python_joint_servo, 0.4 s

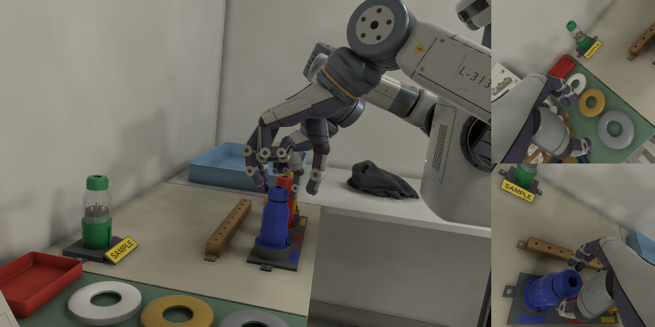R joints 110 -3 -101 103 76 -96 124, 453 93 935, 0 -1 -100, 94 -35 0, 54, tips 15 12 125, 24 81 126, 7 80 125, -10 41 61, -22 40 55. L joints 112 95 -85 124 94 -78 16, 416 386 1033, 0 0 -100, -97 26 0, 59, tips 15 -10 124, 24 -84 126, 6 -84 126, -10 -40 66, -21 -39 60. Torso joints 600. Camera 374 938 1171, 17 -96 -21, -98 -20 9
right.servo_j([1.912, -0.044, -1.768, 1.797, 1.326, -1.668, 2.168])
right.gripper.move(0.054)
right.move_thumb(0.015, 0.012, 0.125)
right.move_index(0.024, 0.081, 0.126)
right.move_middle(0.007, 0.080, 0.125)
right.move_ring(-0.010, 0.041, 0.061)
right.move_little(-0.022, 0.040, 0.055)
left.servo_j([1.962, 1.657, -1.492, 2.164, 1.641, -1.354, 0.275])
left.gripper.move(0.059)
left.move_thumb(0.015, -0.010, 0.124)
left.move_index(0.024, -0.084, 0.126)
left.move_middle(0.006, -0.084, 0.126)
left.move_ring(-0.010, -0.040, 0.066)
left.move_little(-0.021, -0.039, 0.060)
torso.move(0.600)

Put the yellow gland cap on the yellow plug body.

right.servo_j([1.919, 0.020, -1.700, 1.839, 1.316, -1.695, 2.078])
right.gripper.move(0.058)
right.move_thumb(0.015, 0.010, 0.125)
right.move_index(0.024, 0.084, 0.126)
right.move_middle(0.007, 0.084, 0.125)
right.move_ring(-0.010, 0.041, 0.065)
right.move_little(-0.022, 0.039, 0.058)
left.servo_j([1.960, 1.658, -1.494, 2.167, 1.638, -1.350, 0.277])
torso.move(0.602)
